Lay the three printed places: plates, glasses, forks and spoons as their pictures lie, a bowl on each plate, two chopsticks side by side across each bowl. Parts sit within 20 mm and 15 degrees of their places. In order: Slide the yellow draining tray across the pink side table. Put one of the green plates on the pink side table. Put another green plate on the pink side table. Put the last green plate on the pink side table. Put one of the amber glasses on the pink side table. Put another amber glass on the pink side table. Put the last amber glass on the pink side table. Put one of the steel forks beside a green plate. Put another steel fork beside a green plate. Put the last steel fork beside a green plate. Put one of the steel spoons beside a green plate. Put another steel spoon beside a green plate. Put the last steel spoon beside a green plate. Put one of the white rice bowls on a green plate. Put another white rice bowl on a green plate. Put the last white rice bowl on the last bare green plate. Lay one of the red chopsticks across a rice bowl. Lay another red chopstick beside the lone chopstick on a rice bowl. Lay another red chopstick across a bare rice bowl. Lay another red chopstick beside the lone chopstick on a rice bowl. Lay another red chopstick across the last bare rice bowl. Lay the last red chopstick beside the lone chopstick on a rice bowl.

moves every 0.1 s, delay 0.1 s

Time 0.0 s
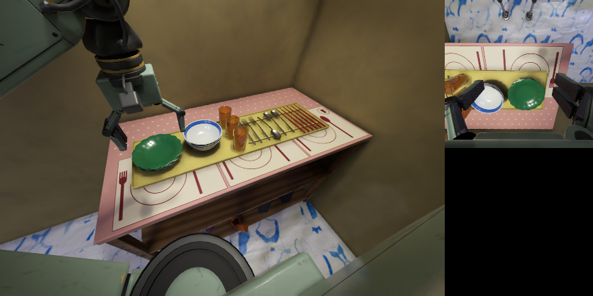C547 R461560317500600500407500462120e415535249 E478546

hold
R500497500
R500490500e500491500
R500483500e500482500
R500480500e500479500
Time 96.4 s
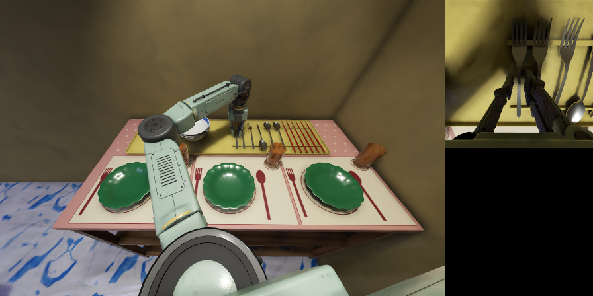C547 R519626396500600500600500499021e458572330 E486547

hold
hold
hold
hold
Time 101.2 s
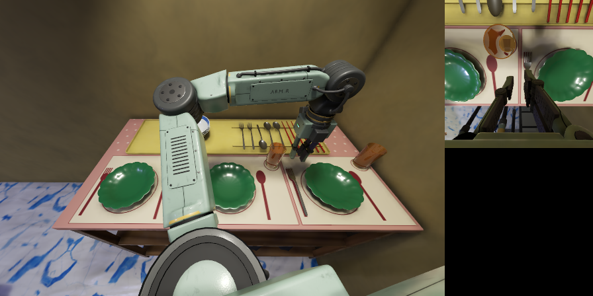C547 R564595337500600500600500499020e476548331 E486547

R468489555e483504496
R466495557e485506497
R466501557e489508499
R467506556e493507500
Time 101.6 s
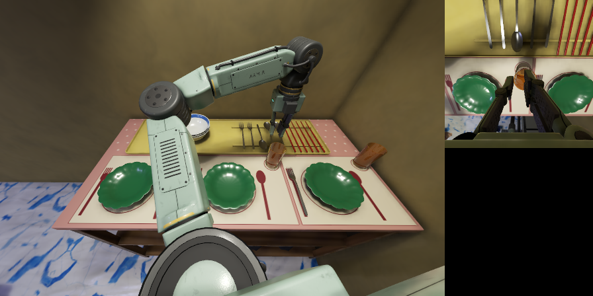C547 R550590360500600499600500499020e468550330 E486547

R467510557e497510502
R468517554e498513503
R470526551e501515505
R474539544e500520505
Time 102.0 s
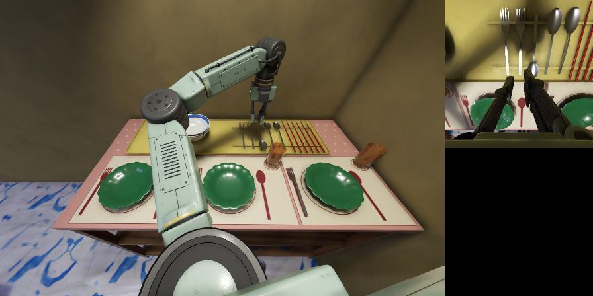C547 R536596384500600499600500499020e467554330 E486547

R481547533e499524505
R489544520e498522504
R496533509
R500518502
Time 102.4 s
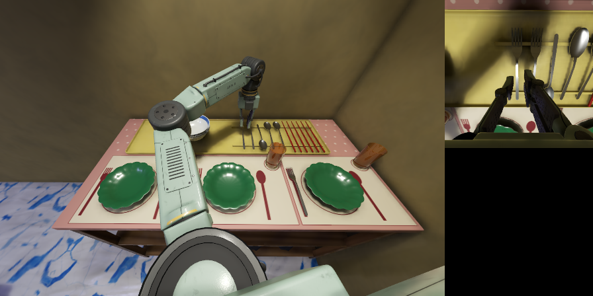C547 R529613396500600499600500499020e467563332 E486547

hold
R500501500
hold
R500502500
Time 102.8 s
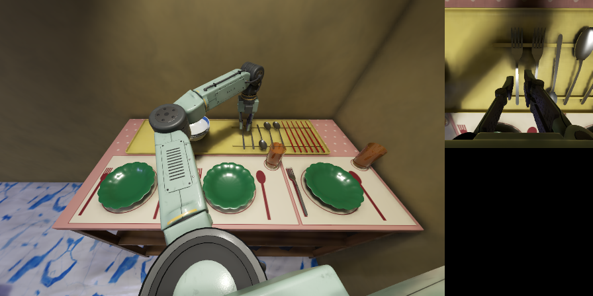C547 R529616397500600500600500499020e466565333 E486547

R499507498
R497513497
R497518497
R498520498
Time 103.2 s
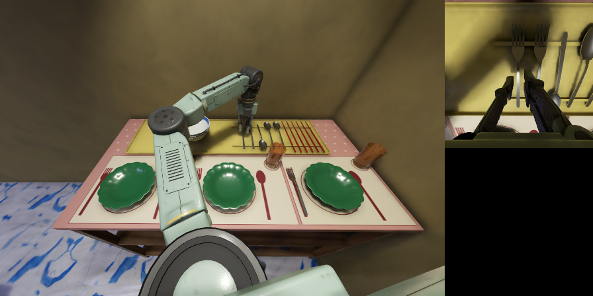C547 R528620396500600500600500499020e465567333 E486547

R499518499
R500512499e499503500
R500506500
hold
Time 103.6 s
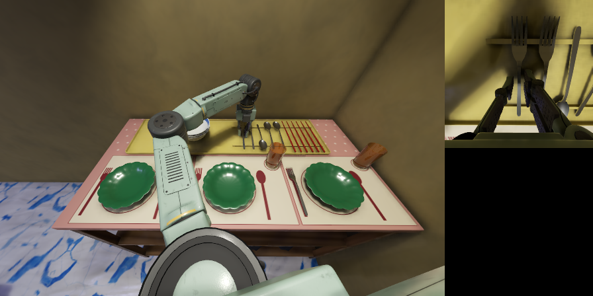C547 R528626395500600500600500499020e464570332 E486547

hold
hold
R500500500500500500480
hold
hold
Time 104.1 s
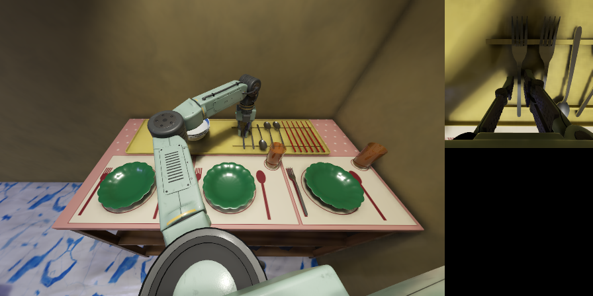C547 R528626395500600500600500499017e464570332 E486547

hold
hold
hold
R500495499
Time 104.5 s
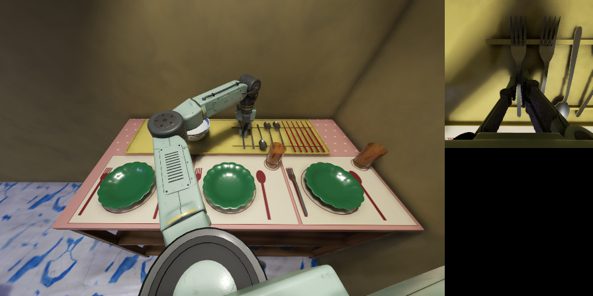C547 R528626395500600500600500499007e463570332 E486547

R500487499
R495478492
R485472479
R475474466e464484480
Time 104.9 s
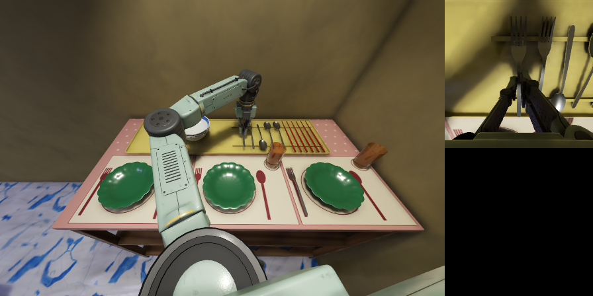C547 R526620393500600500600500499007e462568331 E486547

R469482456
R466491451
R465497449e453501465
R464500448e455500461
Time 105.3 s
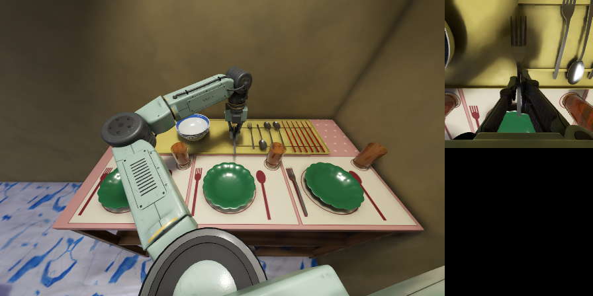C547 R513613374500600501600500499007e444564321 E486547

R464500447e458501458
R463500447e462503456
R463500447e463504451
R464501447e466507448
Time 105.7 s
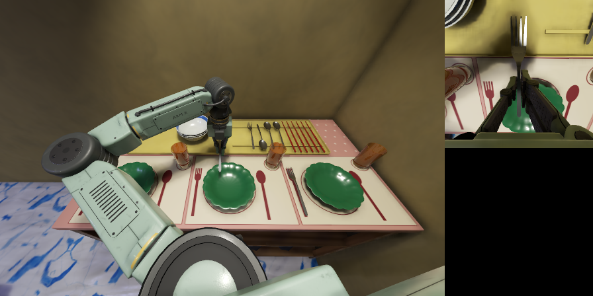C547 R497613351500600501600500499007e425565303 E486547

R465501448e469507444
R465503449e473509441
R467505452e478501437
R474510462e486494445
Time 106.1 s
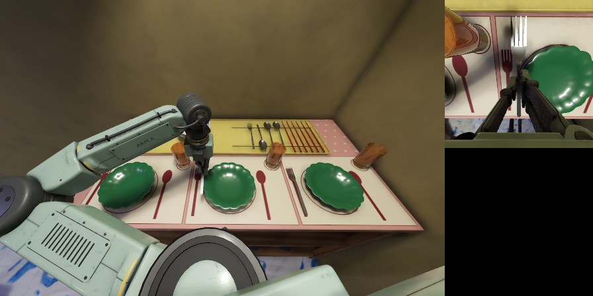C547 R482614329500600501600500499007e412568279 E486547

R485517477e493499466
R493524490e496510485
R498529498e497513495
R500526500
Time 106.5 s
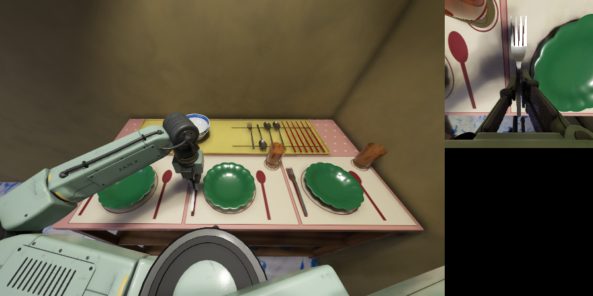C547 R476622321500600500600500499007e408569262 E486547

R500518500
R500509500
R500504500
hold
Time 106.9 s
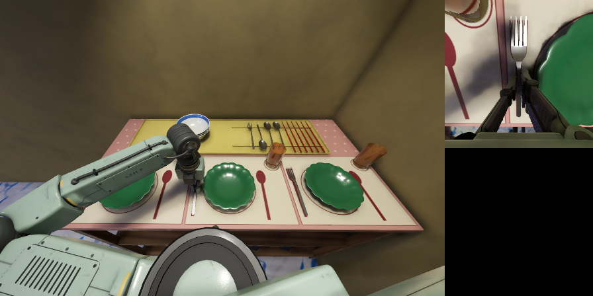C547 R476629321500600500600500499007e407573262 E486547

hold
hold
R500500500500500500513
hold
hold
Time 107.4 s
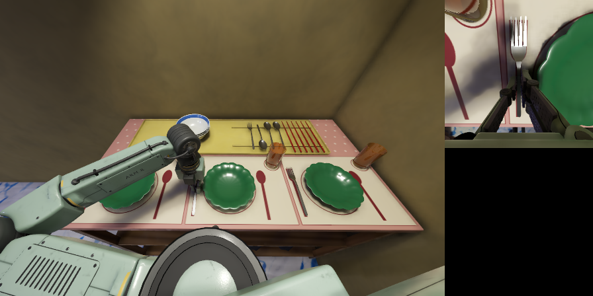C547 R476629321500600500600500499010e407573262 E486547

hold
hold
hold
R500493500
R500483500
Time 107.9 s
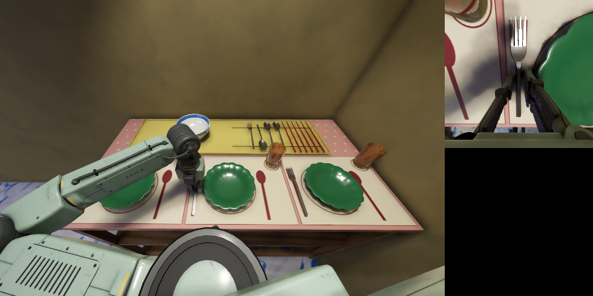C547 R476629321500600500600500499020e407573262 E486547

R500473500
R500466500e501482499
R504470505500494500500e503479506
R511480514500484500500e506480519
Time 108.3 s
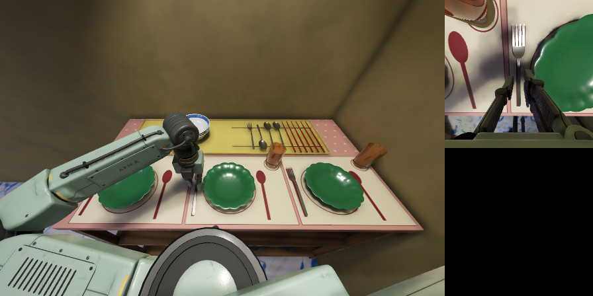C547 R476617321500600500600500500020e408565263 E486547

R520490524500472500500e511478533
R527495533500461500500e517474543
R531497537500455500500e521473545
R532498539500453500500e525474545
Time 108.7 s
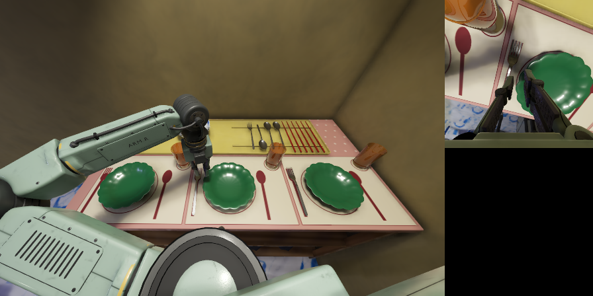C547 R484612330500600500593500537020e413558275 E486547

R532498539500454500500e527477542
R532499540501453500500e527492544
R533500539501453500500e527502543
R533501539501453500500e530498539
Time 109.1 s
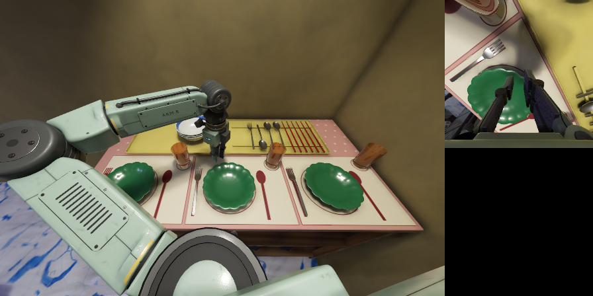C547 R498611347499600499547501588020e425549295 E486547

R532500539501453500500e531504538
R531500539501453500500
R531502539501453500500
R533502540501453500500
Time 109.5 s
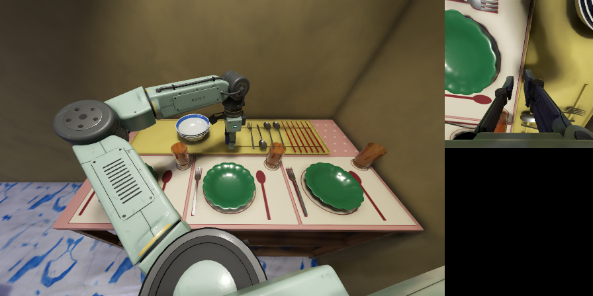C547 R512611364500600499478501598020e439550312 E486547

R533502539501453500500e540495526
R532502539501453500500e542496524
R531503539501453500500e543499522
R530506539501454500500e544503521
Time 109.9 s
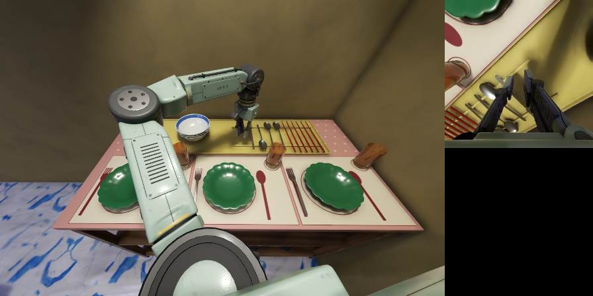C547 R526612381500600499420500560020e457549324 E486547

R526508534501461500500e539506517
R520510524501471500500e529508512
R511509514501482500500e517506507
R504505506
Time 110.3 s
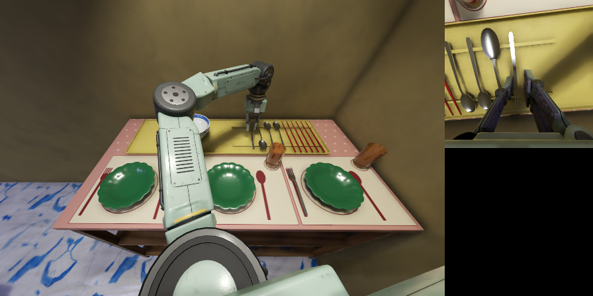C547 R538615395500600499400500507020e474551332 E486547

hold
hold
hold
R500507499
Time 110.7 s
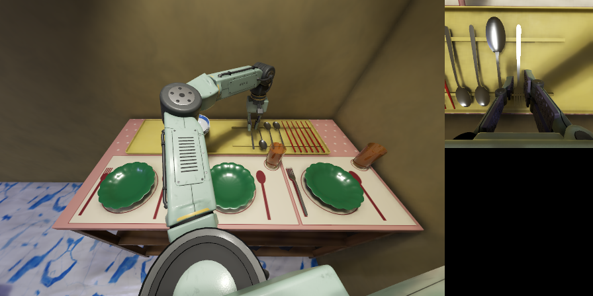C547 R539616396500600500400500501020e475551332 E486547

R500514498
R500519498
R500520499
R500517500
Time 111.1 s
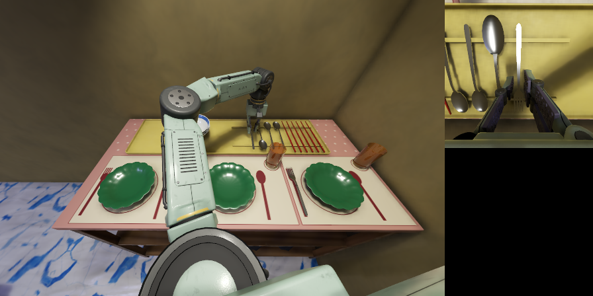C547 R539622396500600500400500501020e474555333 E486547

R500512500
R500506500
hold
hold
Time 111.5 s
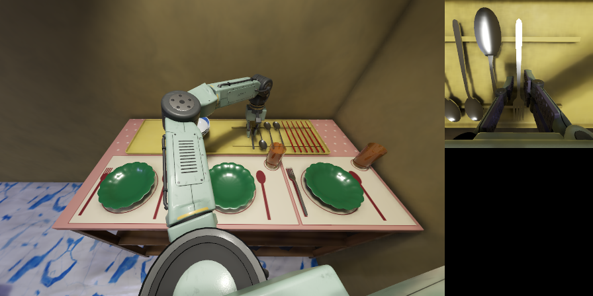C547 R539626396500600500400500501020e474557333 E486547

R500500500500501500480
hold
R500500500500500500500
hold
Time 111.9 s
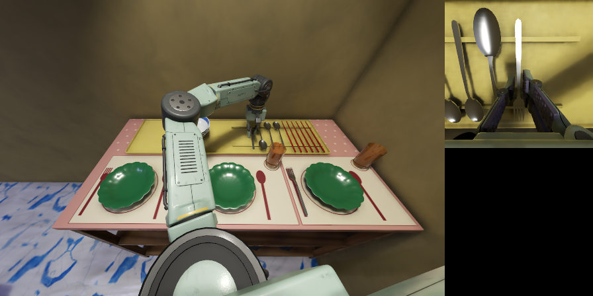C547 R539627396500600500400500502011e474557333 E486547

hold
hold
R500498500e501496499
R500491500e501492498
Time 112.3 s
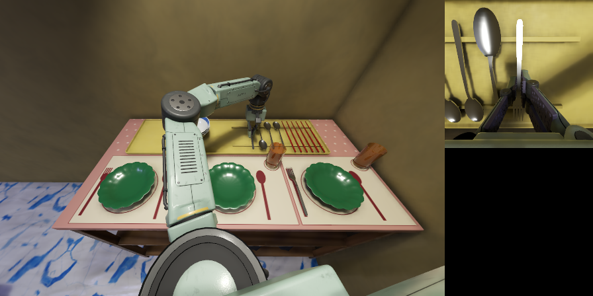C547 R539626396500600500400500501007e474557333 E486547

R499481500e500489497
R492468496e493484493
R482459491
R468458485e468488485
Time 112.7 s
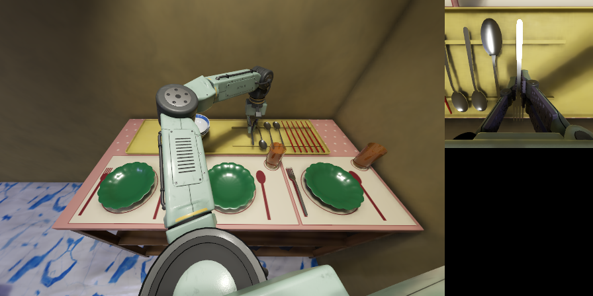C547 R536616394500600500400500501007e473552332 E486547

R457464480e459490480
R450473477e453497477
R446479475e453500474
R445485475e455499470
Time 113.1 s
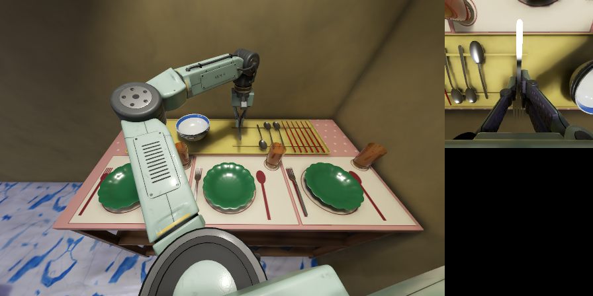C547 R518602386500600501400500501007e456547323 E486547

R445488474e458496466
R443490473e459496462
R443493473e462498460
R444496474e466501460
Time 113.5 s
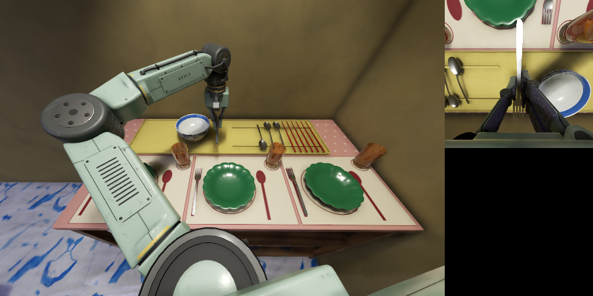C547 R494596375500600501400500501007e437546308 E486547

R443497474e468502458
R444497474e471504458
R444498474e474505456
R444500474e478506457
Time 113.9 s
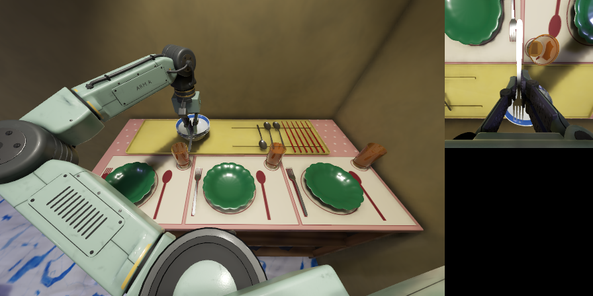C547 R469595363500600501400500501007e422547290 E486547

R444501474e481507458
R443501474e486500456
R444501474e489500457
R443501473e491503459
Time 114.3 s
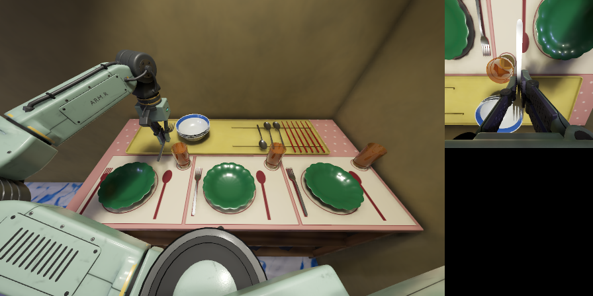C547 R444595352500600500400500501007e414549271 E486547

R444502473500499500500e492508462
R443504473e494509466
R444504474e496508469
R444506474e497509473
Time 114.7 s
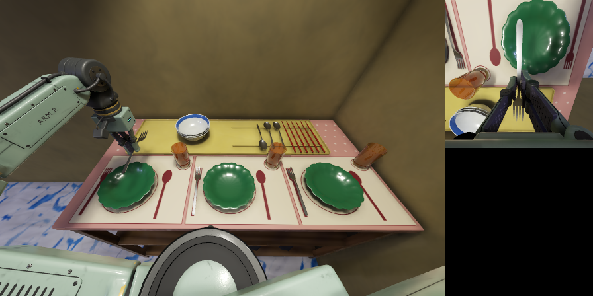C547 R419596340501600500400501501007e410552254 E486547

R445507475e498509475
R444510474e498511478
R446514474e498512482
R449520476e498514486
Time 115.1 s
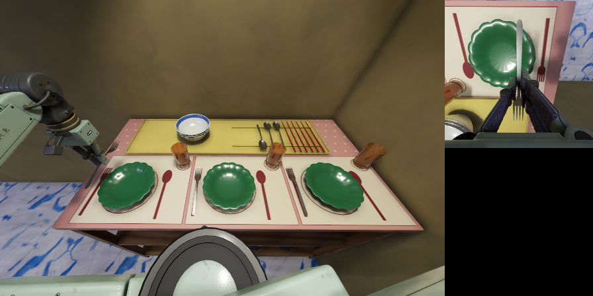C547 R392601328501600500400501501007e409558241 E486547

R453528478e498516488
R468540486e498519490
R486548494
R496545499
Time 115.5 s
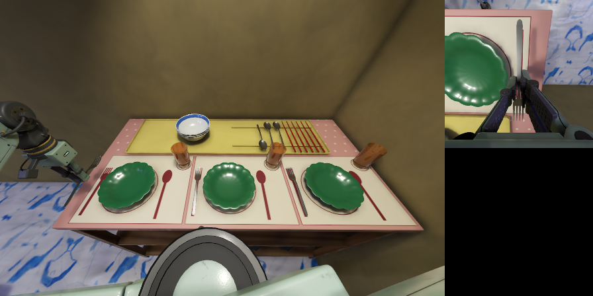C547 R378614321501600500400501500007e408563237 E486547

R500535500
R501522500
R501514500
R500506501
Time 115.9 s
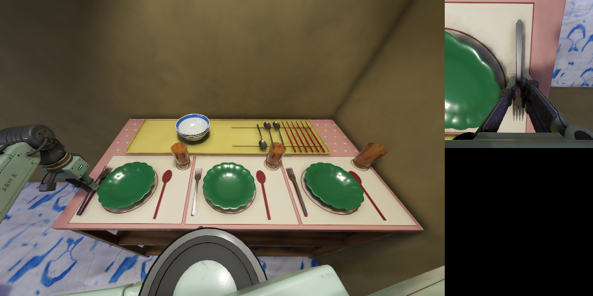C547 R378628321500600500400500501007e407573236 E486547

hold
hold
hold
R500500500500500500513
hold
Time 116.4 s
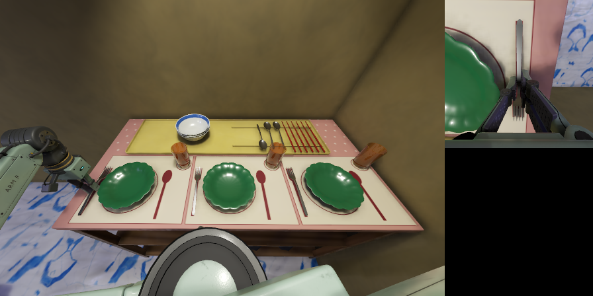C547 R378629321500600500400500501007e407573236 E486547

hold
hold
hold
hold
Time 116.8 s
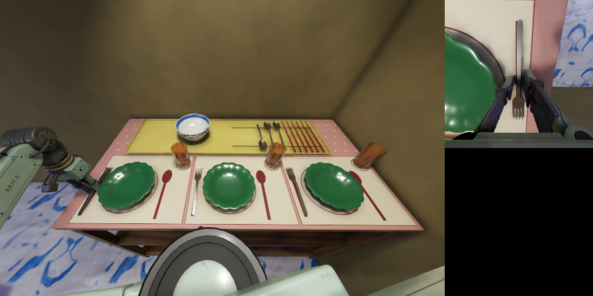C547 R378629321500600500400500501020e407573236 E486547

R500494500e500494501
R500483500e501488500
R504468501e501482503
R510454504e502476505
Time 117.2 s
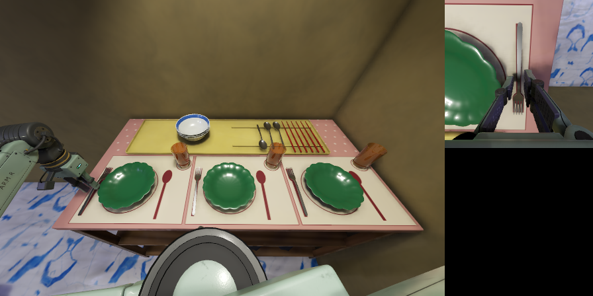C547 R378624321500600500400500501020e407570236 E486547

R521449509e503473507
R533453514e503475510
R544462519e503479513
R550471522e503481515
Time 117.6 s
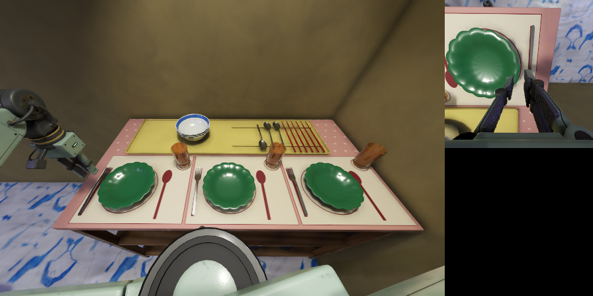C547 R389603326500600500400500500020e409560238 E486547

R553480522e502486518
R556486523e502488521
R558490525e502490525
R558494525e503490528
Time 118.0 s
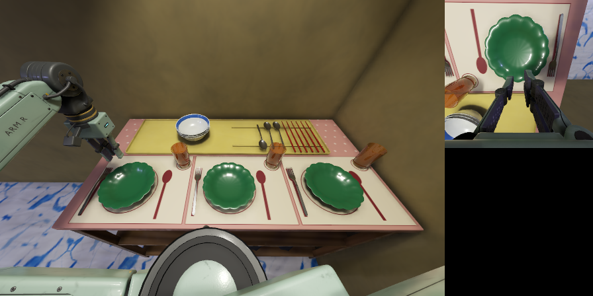C547 R416594337499600500400499501020e410552249 E486547

R558496525e504491530
R558498524e506491533
R557500524e508491536
R559501525e510491539
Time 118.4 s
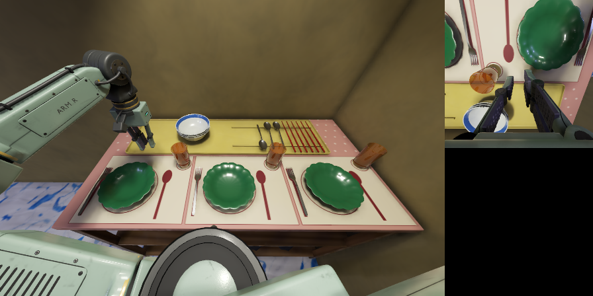C547 R438593346499600500400499501020e412548259 E486547

R558500525e513491541
R557500524e516492541
R557500524e519493543
R558500525e522493544
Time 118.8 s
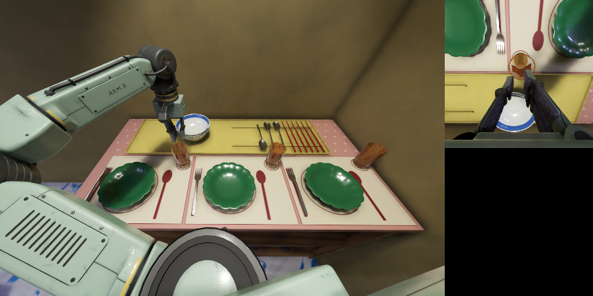C547 R463593357499600500400499501020e418544277 E486547

R557500524e523504548
R557500524e525511549
R557501525e530506546
R558501524e536499542
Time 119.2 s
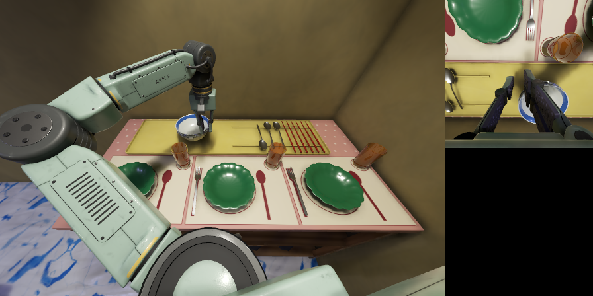C547 R488593367500600500400500501020e428545297 E486547

R558501524e540498540
R556502524500499500500e542500537
R558505525e545501535
R558508525e547504532
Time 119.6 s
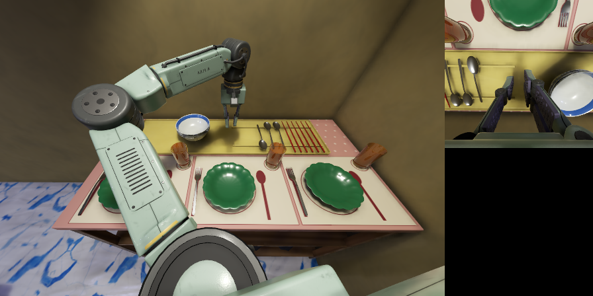C547 R514594377500600499400500500020e446545315 E486547

R557512524e548508529
R555517524e548511525
R551526523e547516523
R543535520e539520518
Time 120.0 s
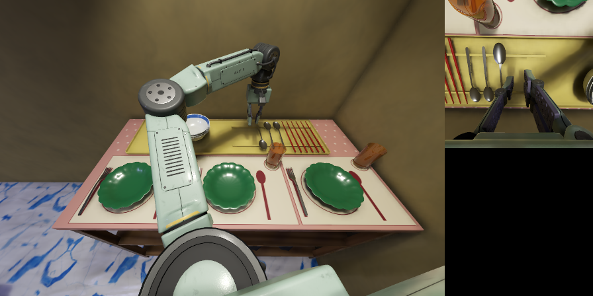C547 R538600388500600499400500500020e468548329 E486547

R531537514
R516532508
R505523503
hold
